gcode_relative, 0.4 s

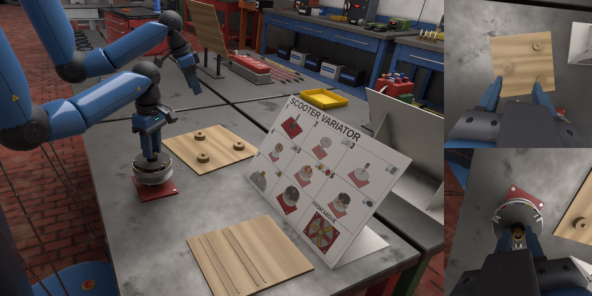R 370 30 124, 0 0 -100, 63 77 0, 30. L 535 260 233, 34 4 -94, 10 -100 0, 60. Base. Camera 355 -810 599, 23 84 -49, 97 -24 4

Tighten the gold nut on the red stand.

T1 G91 G1 X0.0 Y0.0 Z-0.7 A0.0 B0.1 C29.9 S12.3
